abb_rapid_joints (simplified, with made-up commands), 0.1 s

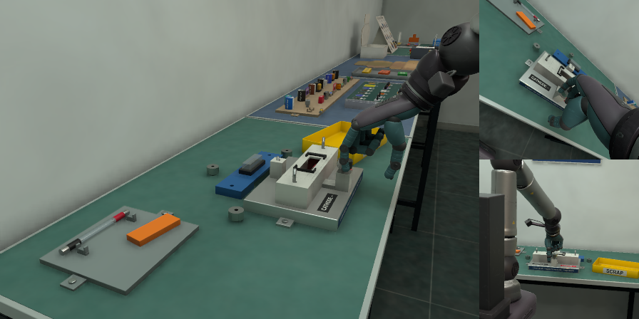R joints 3 5 -12 122 44 24 -62, 471 -37 79, 0 0 -100, 98 20 0, 37, tips 15 13 124, 17 87 126, 6 43 74, -10 40 66, -21 39 60. Torso joints 556. Camera 269 613 346, 56 -75 -36, -80 -60 0
MoveAbsJ [2.8,5.4,-11.9,122.3,43.8,24.0,-61.6], v10, fine, tool0;
g_MoveTo 36.6;
Set_thumb [15.0,13.4,124.2];
Set_index [16.5,86.7,125.5];
Set_middle [6.2,43.3,74.2];
Set_ring [-10.0,40.2,66.1];
Set_little [-21.1,38.7,59.6];
Set_torso [555.6];

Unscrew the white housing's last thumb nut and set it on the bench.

MoveAbsJ [5.3,6.7,-12.9,121.1,45.9,26.0,-65.8], v150, fine, tool0;
g_MoveTo 32.1;
Set_thumb [14.7,12.9,124.0];
Set_index [15.0,76.7,125.0];
Set_middle [6.2,43.3,74.3];
Set_ring [-10.0,40.4,66.2];
Set_little [-21.6,38.7,59.6];
